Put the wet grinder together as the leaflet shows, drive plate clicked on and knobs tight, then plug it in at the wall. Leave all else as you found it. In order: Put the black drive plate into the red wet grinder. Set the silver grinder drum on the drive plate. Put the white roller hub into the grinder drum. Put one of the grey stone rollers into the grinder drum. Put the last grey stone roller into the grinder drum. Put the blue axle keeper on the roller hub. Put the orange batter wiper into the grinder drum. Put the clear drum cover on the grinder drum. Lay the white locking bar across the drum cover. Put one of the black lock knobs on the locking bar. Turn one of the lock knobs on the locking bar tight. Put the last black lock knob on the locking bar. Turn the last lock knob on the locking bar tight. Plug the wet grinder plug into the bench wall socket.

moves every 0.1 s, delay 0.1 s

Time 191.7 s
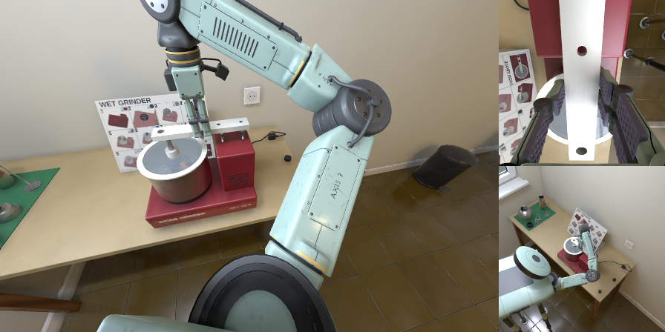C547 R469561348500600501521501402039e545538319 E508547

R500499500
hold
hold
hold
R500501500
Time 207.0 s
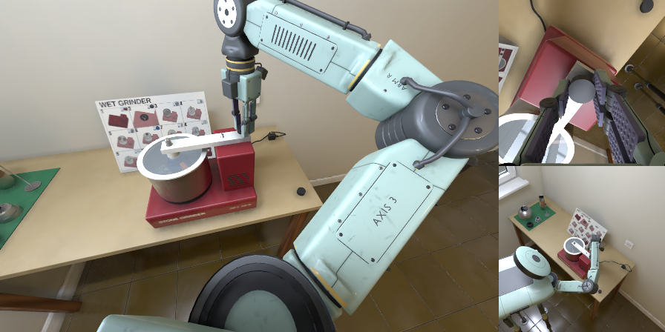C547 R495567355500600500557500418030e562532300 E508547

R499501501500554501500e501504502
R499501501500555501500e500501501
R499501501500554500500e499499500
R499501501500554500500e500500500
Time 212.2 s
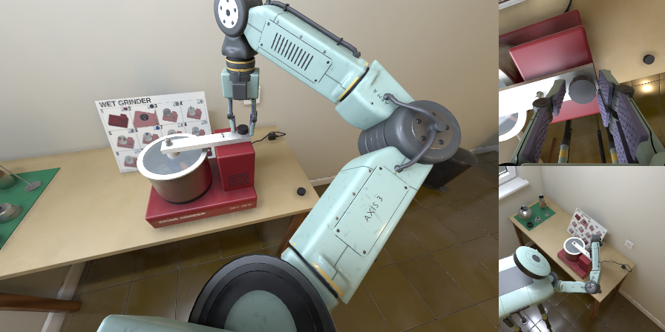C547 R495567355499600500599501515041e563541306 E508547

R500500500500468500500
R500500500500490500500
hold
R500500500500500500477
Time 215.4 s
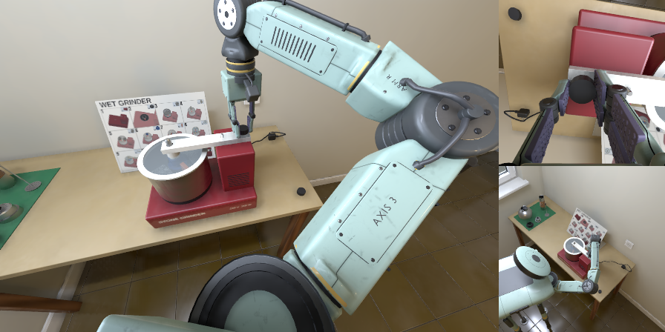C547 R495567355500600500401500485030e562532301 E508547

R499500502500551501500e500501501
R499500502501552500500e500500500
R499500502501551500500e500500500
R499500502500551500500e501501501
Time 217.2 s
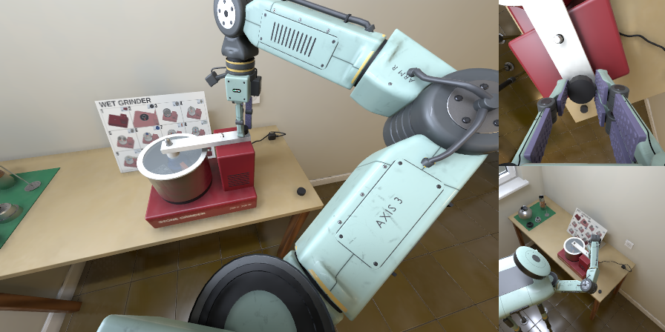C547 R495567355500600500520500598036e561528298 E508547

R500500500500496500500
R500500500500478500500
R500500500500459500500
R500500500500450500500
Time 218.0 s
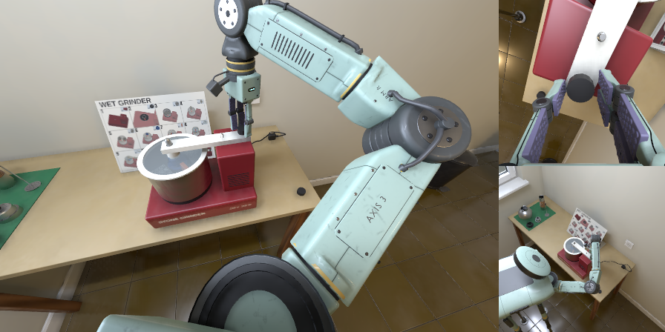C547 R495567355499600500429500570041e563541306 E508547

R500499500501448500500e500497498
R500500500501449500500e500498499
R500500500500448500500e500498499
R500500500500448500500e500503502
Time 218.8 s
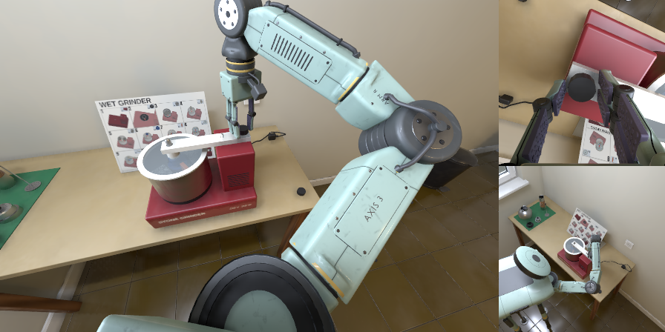C547 R495567355499600500423499437041e563540306 E508547

R500500500500448500500e500502501
R501500500500450500500e500501501
R500500500500450500500e500500500
R500500500501449500500e500498499
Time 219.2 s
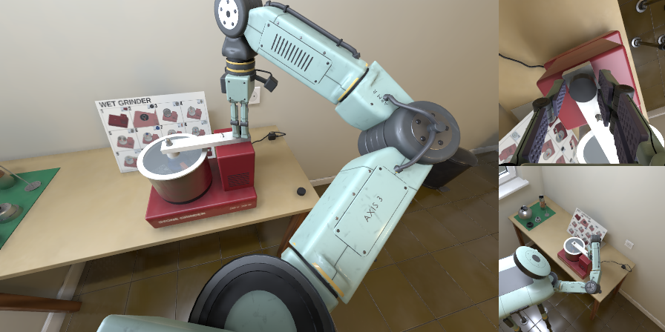C547 R495567355499600500498500400041e563541306 E508547

R500500500501448500500e500497498
R500500500500449500500e500500500
R500500500500450500500e500501501
R500500500500449500500e500503502
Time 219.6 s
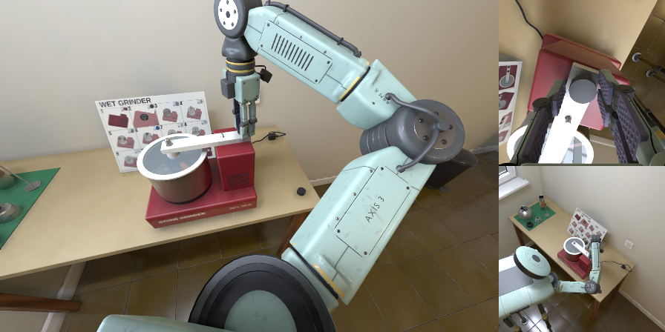C547 R495567355500600500562500421041e563540306 E508547

R500500500500449500500e500499499
R500500500500449500500e500499499
R500500500501448500500e500498499
R500500500501448500500e500506504
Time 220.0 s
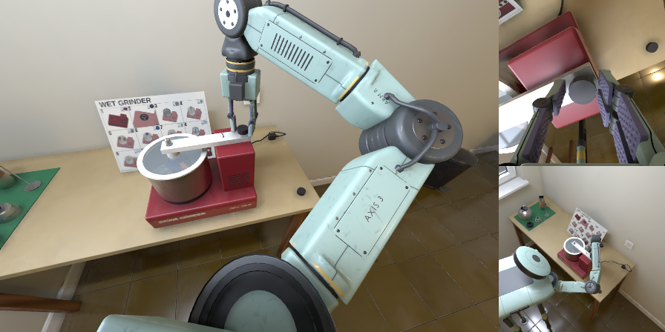C547 R495567355500600500600500496041e563540306 E508547

R500500500500452500500e500508505
R500500500500471500500
R500500500500489500500
hold
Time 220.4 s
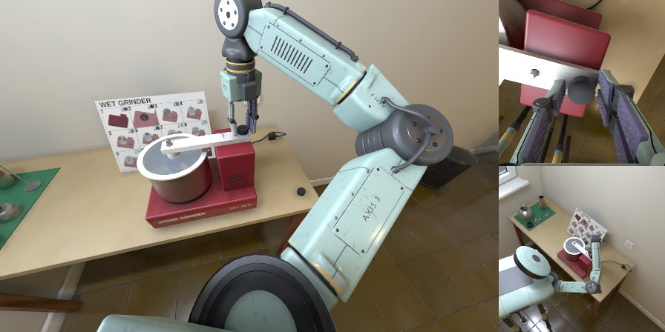C547 R495567355500600500587500550041e563543308 E508547

R500500500500500500477
R500500500500501500500
hold
hold
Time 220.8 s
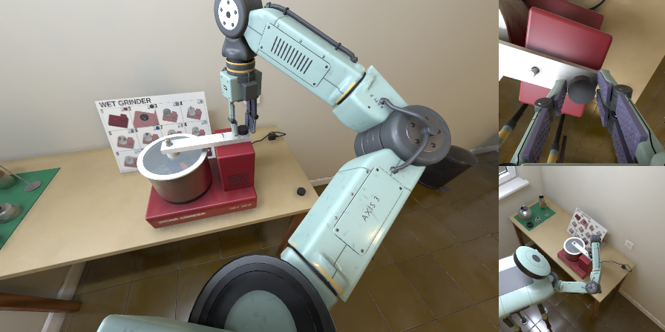C547 R495567355500600500587500550035e563543308 E508547

hold
hold
hold
hold
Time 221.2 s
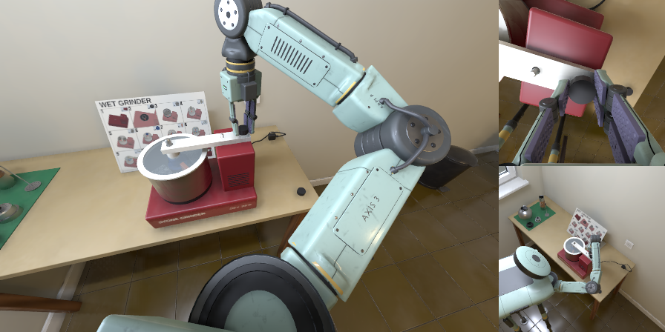C547 R495567355499600500587500550030e563543308 E508547

R500500500500503500500e500495497
R500500500500521500500e500487492
R500500500500541500500
R500500500500550500500e499480487
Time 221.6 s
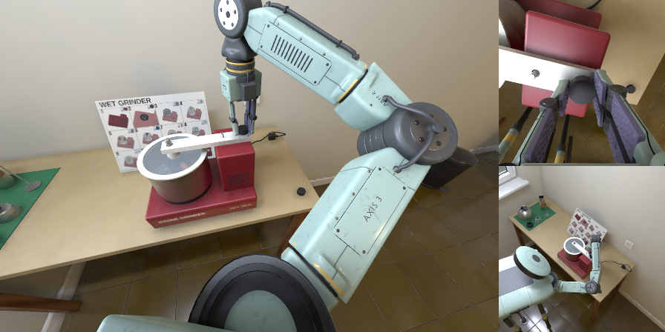C547 R495567355499600500592500538030e563541306 E508547

R500500500499552500500e498476485
R500500500499551500500e498485491
R500500500500552500500e499493495
R499500500500551500500e500500500
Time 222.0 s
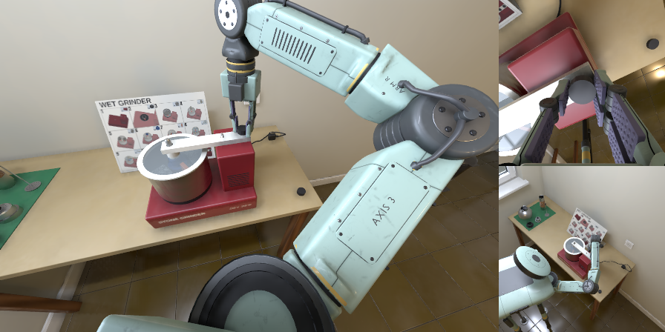C547 R495567355499600500589501454030e562532300 E508547

R499500500500551500500e499499500
R499500500500552500500e499499500
R499500500499551500500e500501501
R499500500499552500500e499499500
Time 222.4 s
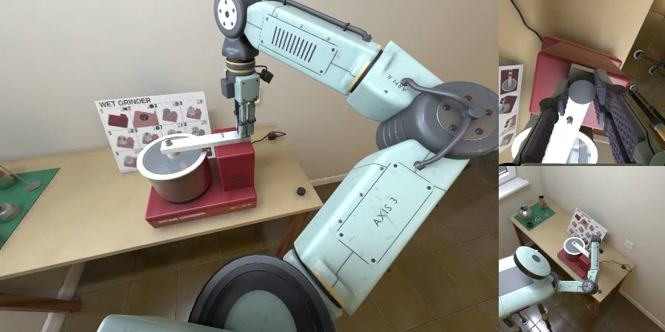C547 R495567355500600500532500405030e562532300 E508547

R498500500499552500500e499501502
R498500501499551500500e499500501
R498500501499551501500e499500501
R498500501500550501500e500502502
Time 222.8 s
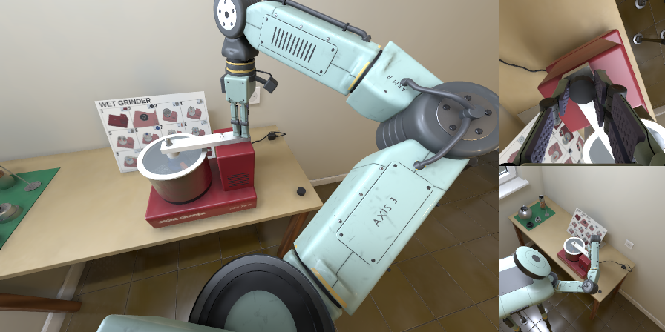C547 R495567355500600500455500411030e562531300 E508547

R498500501500550501500e500502502
R498500502500552501500e500503503
R498500502500551501500e500504503
R499500502500552501500e500500500
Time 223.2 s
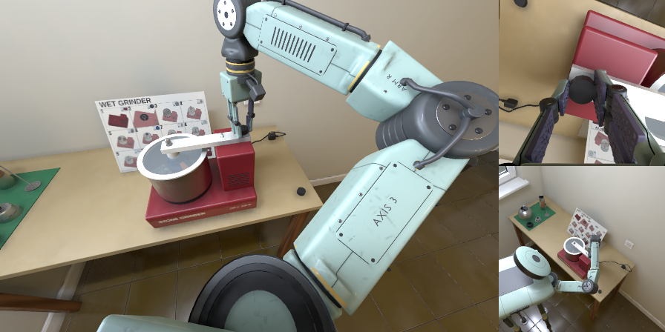C547 R495567355500600500410500457030e562532301 E508547

R499500502500552501500e501501500
R499500502501552501500e500500500
R499500502501552500500e500500500
R499500502501553500500e500501501
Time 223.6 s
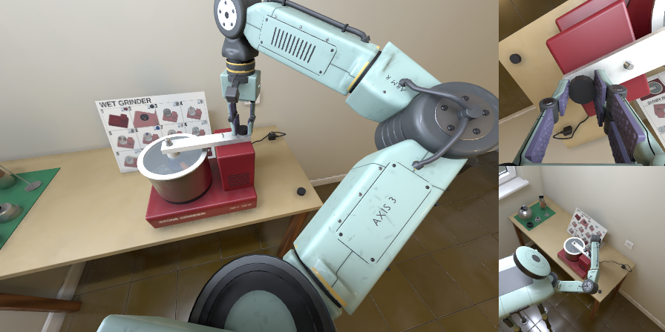C547 R495567355500600499406500533030e562532300 E508547

R499500502501551500500e500499499
R500500502501552500500e500501501
R500500502500552500500e500500500
R500500502500551500500e500499499
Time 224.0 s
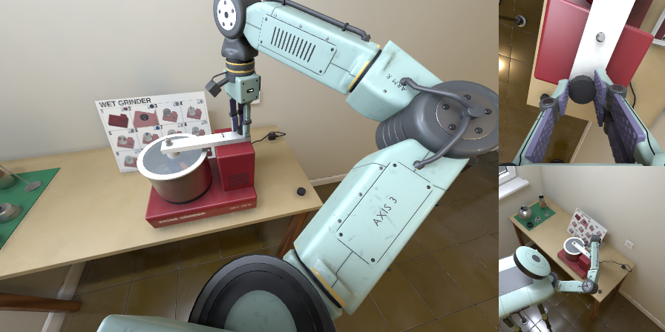C547 R495568355500600499466500594030e562532300 E508547

R500500502500548500500
R500500502500530500500
hold
hold
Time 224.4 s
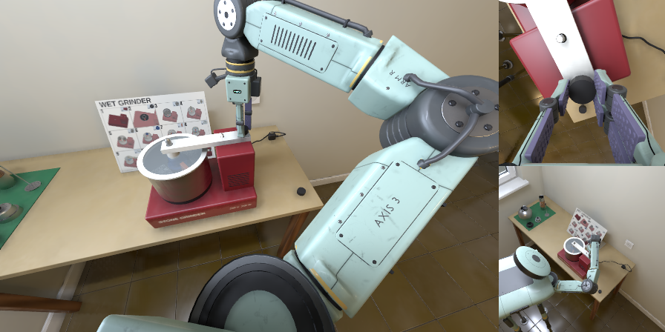C547 R495567355499600500519500598030e562530299 E508547

R501500501500500500500
R500500500
hold
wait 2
R500500500500500500511
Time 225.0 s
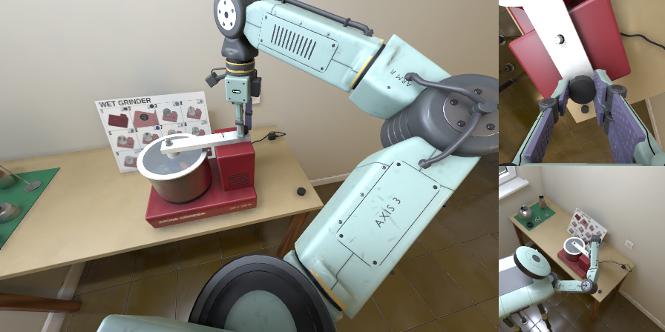C547 R495567355499600500521500598030e562529299 E508547

hold
hold
hold
R500500500500498500500
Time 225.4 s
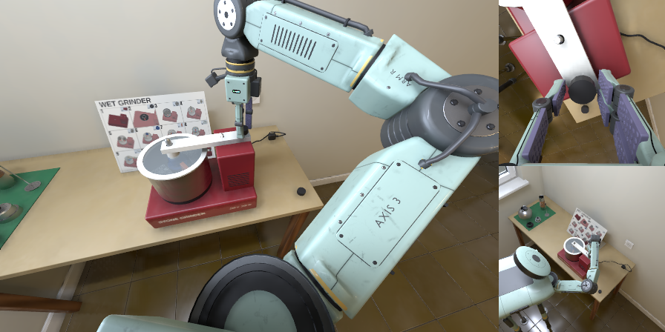C547 R495567355499600500521500598041e562529299 E508547

R500500501500482500500
R500500501501462500500
R501500501501451500500e503521514
R500500501500448500500
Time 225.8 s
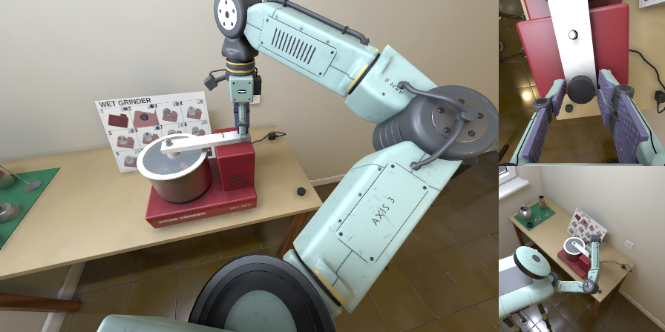C547 R495567355499600500474499596041e563536303 E508547

R500500500500449500500e499518513
R500501500500450500500e499506504
R500500500500448499500e499504503
R500499500501448499500e499500501
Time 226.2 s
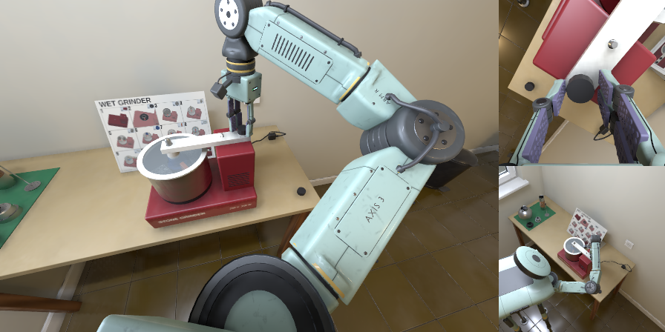C547 R495567355499600500419499558041e563540306 E508547

R500500500500450500500e501499499
R500500500500450500500e500499500
R500500500500449500500e500497498
R500501500500448500500e500502501
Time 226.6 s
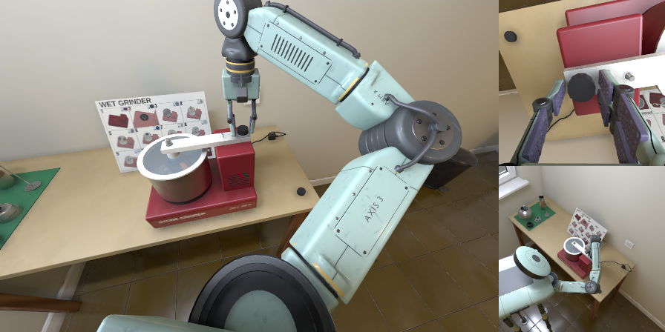C547 R495567355500600500401500486041e563541306 E508547

R500500500500448500500e500501500
R500500500500449500500e500501501
R500500500500448500500e500498499
R500500500500449500500e500498499
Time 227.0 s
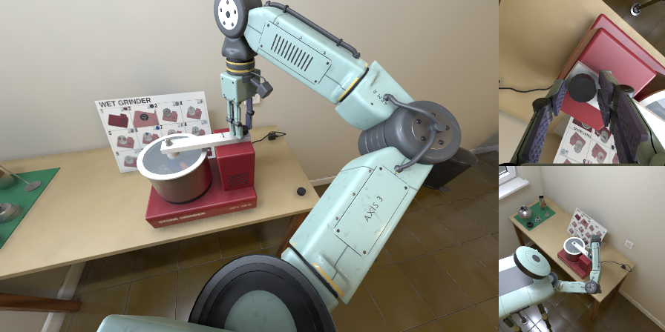C547 R495567355500600500440500420041e563541306 E508547

R500500500501449500500e500499499
R500500500501449500500e500502501
R500500500500449500500e500502501
R500500500500449500500e500498499
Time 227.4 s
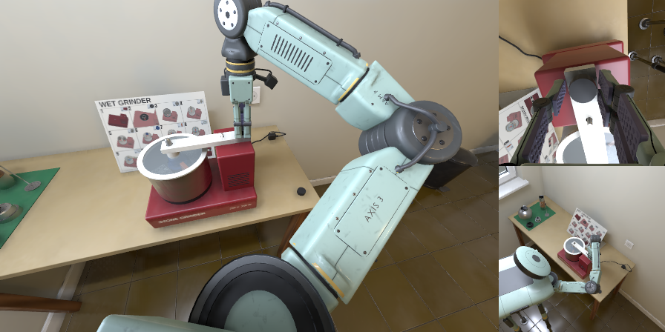C547 R495567355500600500523500403041e563541306 E508547

R500500500500449500500e500500500
R500500500500449500500e500498499
R500500500500448500500e500503502
R500500500500449500500e500500500
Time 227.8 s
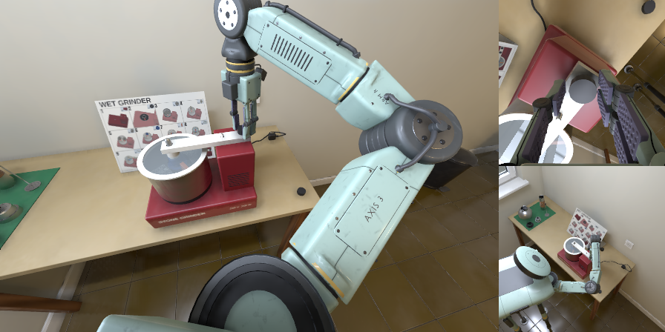C547 R495567355500600500579500439041e563541306 E508547

R500500500500448500500e500499499
R500500500500449500500e500500500
R500500500500450501500e500502501
R500500500500451501500e501501500
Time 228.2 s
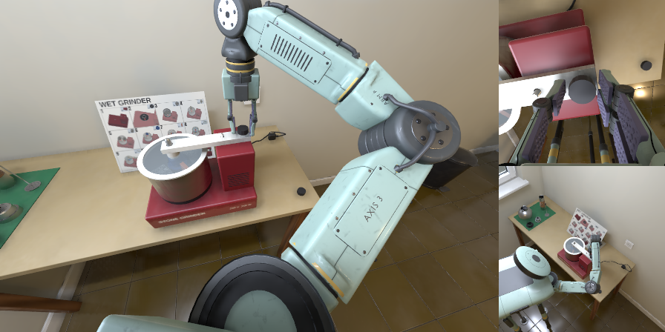C547 R495567355500600500598501522041e563541306 E508547

R500500500501466500500
R500500500501486500500
hold
R500500500500500500477
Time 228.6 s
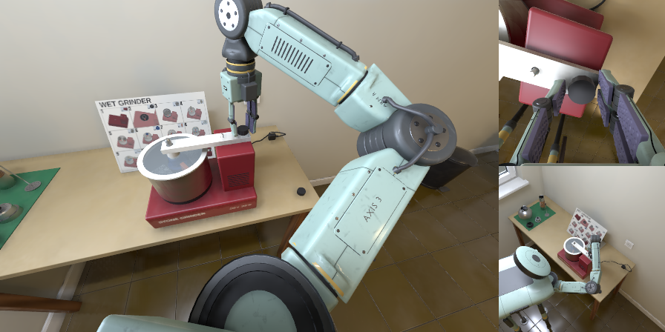C547 R495568355499600500586501551041e563542307 E508547

hold
hold
hold
hold
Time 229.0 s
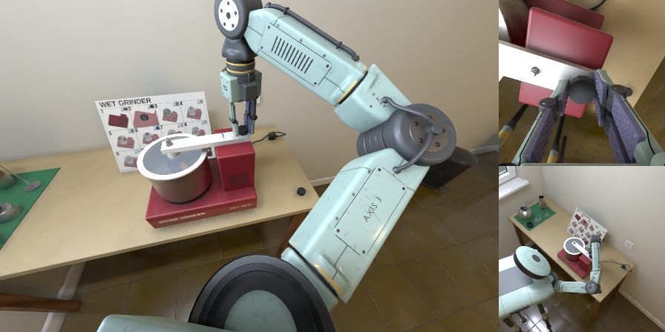C547 R495568355499600500586501551031e563542307 E508547

hold
hold
hold
R500500500500502500500
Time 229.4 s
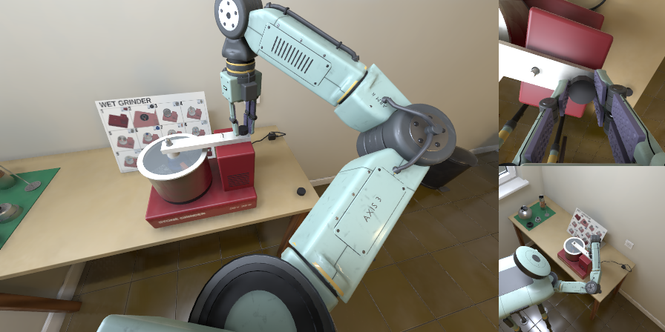C547 R495568355499600500586501550030e563542307 E508547

R500500500500518500500e499490494
R500500500499538500500
R500500500499549500500e499478486
R500500500500551500500
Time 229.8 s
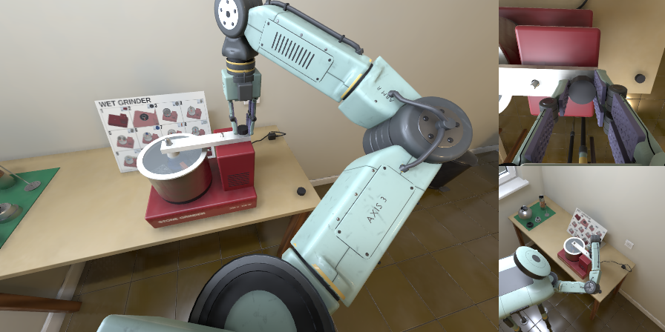C547 R495567355499600500600501506030e563536303 E508547

R500500500500552499500e498486491
R500500500500551499500e498492496
R499500500499551500500e499498500
R499500500499551500500e499499501
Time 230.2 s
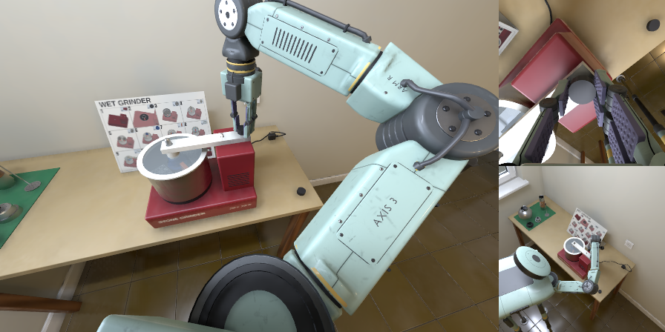C547 R495568355499600500581501442030e562533300 E508547

R499500500499551500500e498498500
R499500500499550500500e498500502
R499500500499540500500e498502504
R498500501499527500500
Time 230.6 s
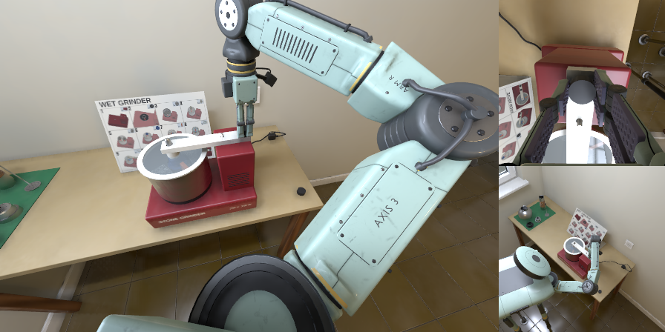C547 R495568355499600501514501401030e563532300 E508547

R498500501499519500500
R498500501499517500500e498499502
R498500501499517500500e499505506
R498500501499517500500
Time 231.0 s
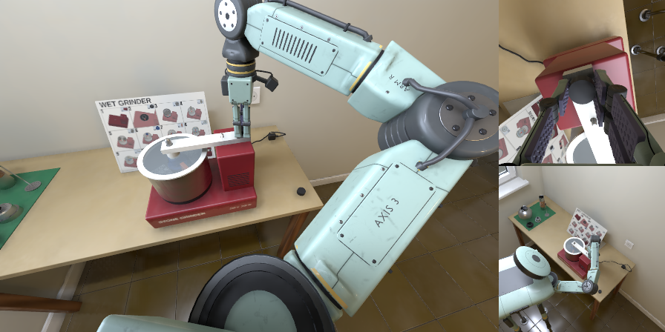C547 R495568355500600501486501401030e563532300 E508547

R498500501499528501500e499504504
R498500501499542501500e499501502
R498500501499550501500e499502502
R498500502499551501500e499501502
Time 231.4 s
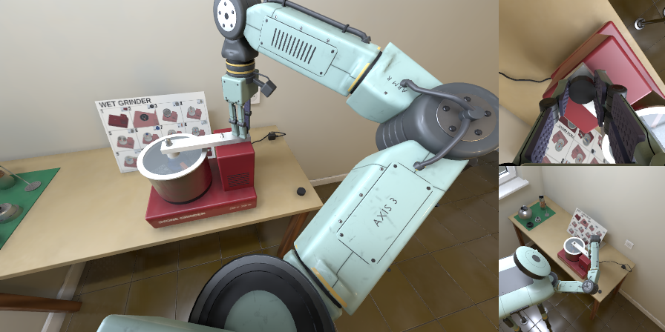C547 R495568355500600501442501418030e562532300 E508547

R498500502499551501500e499501502
R498500502500551501500e500503502
R498500502500540501500e501504502
R499500502500526501500
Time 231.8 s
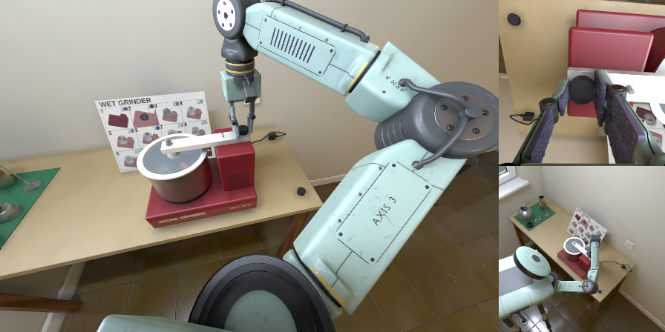C547 R495567355501600500401501484030e562532301 E508547

R499500502500520501500
R499500502501517501500e501501500
R499500502501517501500e502507504
R499500503501518501500
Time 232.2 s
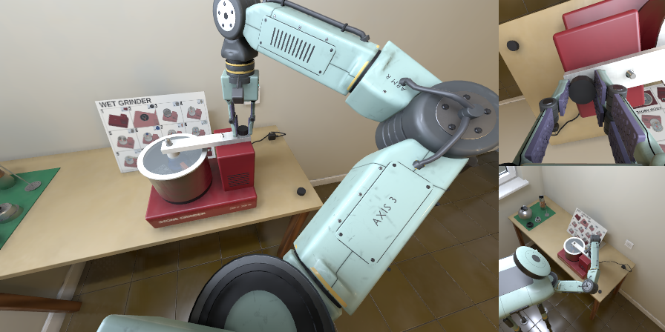C547 R495568355501600500400501509030e562532300 E508547

R499500503501528501500e500499499
R499500503501541501500e500499498
R499500503501549501500e501502500
R500500502501552501500e501500499
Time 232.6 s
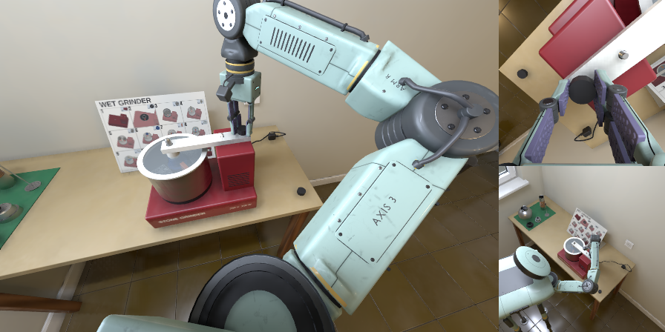C547 R495568355500600499423501564030e562532301 E508547

R500500502501551501500e501501500
R500500502501552500500e501501500
R500500502501551500500e500499499
R500500502501551500500
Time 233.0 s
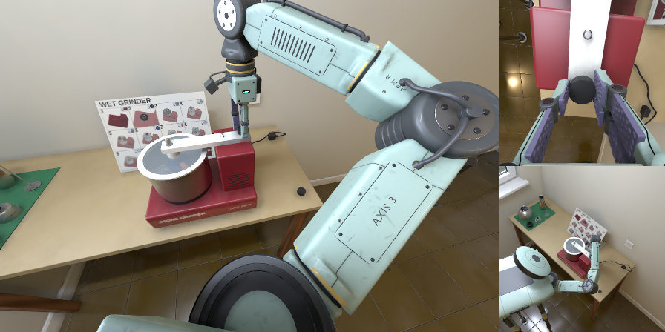C547 R495568355500600499489501599030e562532300 E508547

R500500502501535500500
hold
R501500501501502500500
hold
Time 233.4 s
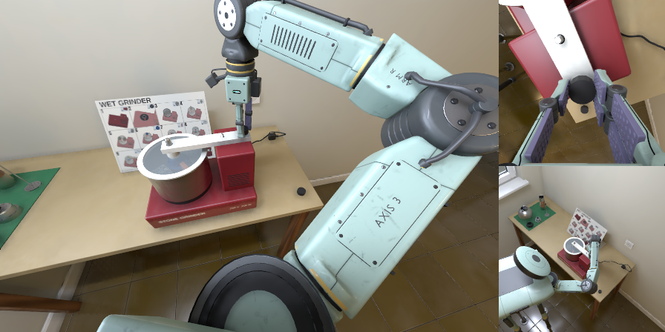C547 R495568355499600499520501598030e562529298 E508547

R501500501501500500511
hold
hold
hold
R499500500500498500500
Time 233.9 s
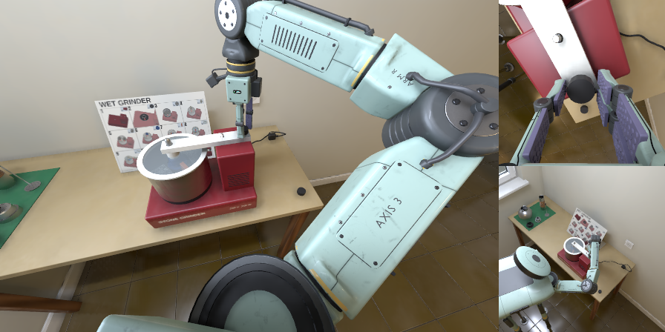C547 R495568355499600500520500598041e562529298 E508547

R499500500500482500500
R500500500500461500500
R501500501500450500500e503522515
R500500501500448500500
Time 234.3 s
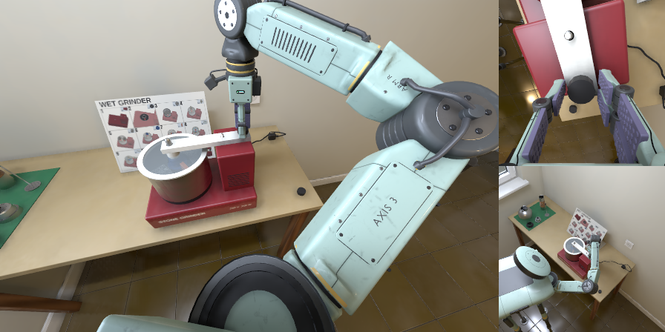C547 R495568355499600500482500598041e563536303 E508547

R500500500500447500500e500519513
R500501500501447499500e500508505
R500500500501448499500e499505504
R500500499500447500500e500501501
